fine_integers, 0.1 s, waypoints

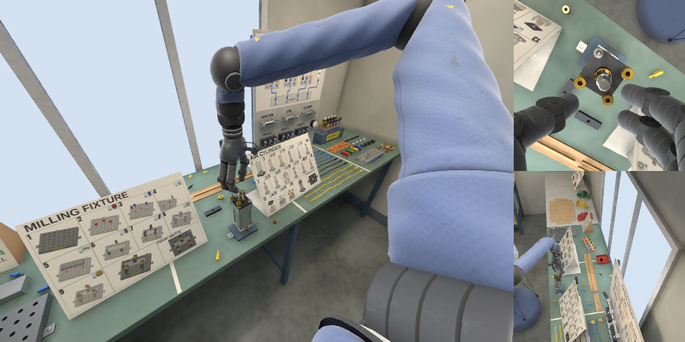R 597 -213 252, 0 0 -100, -60 80 0, 41, tips 0 -33 177, 15 31 178, -15 30 178. Base. Camera 133 -46 633, 73 -39 -56, -47 -88 0
59702,-21267,25244,10009,-29763,22,4110,0,-3285,17664,1517,3112,17811,-1517,3038,17798,0,0,0

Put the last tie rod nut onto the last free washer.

58148,-25616,24996,10144,-29655,34,4125,0,-3310,17660,1517,3137,17873,-1517,3118,17794,3,0,-3
